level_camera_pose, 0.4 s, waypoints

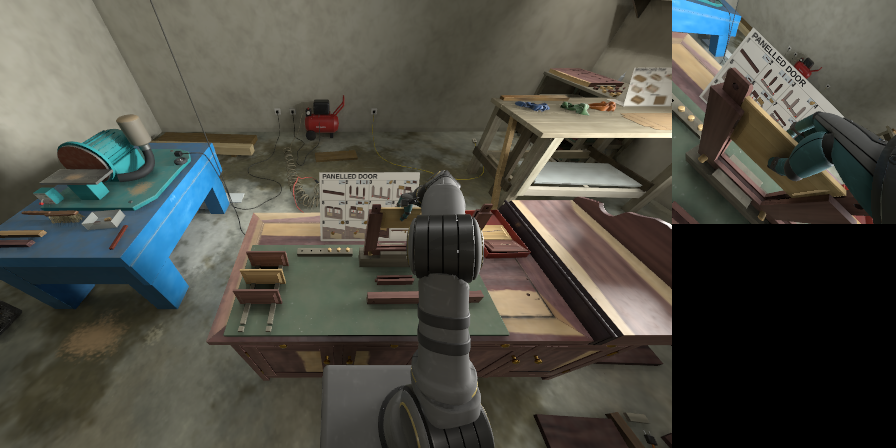R 219 536 572, -12 99 -6, -9 5 100, 11, tips 14 29 104, 19 53 104, 3 52 102. Base. Head 0 45. Camera 806, 0 71 71, 100 0 0
R555634393488599494491505600011t500500500i500500500m500500500 B500500500 E500500

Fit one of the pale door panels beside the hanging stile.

R555653393487599494491504600000t501515495i499493498m501493497
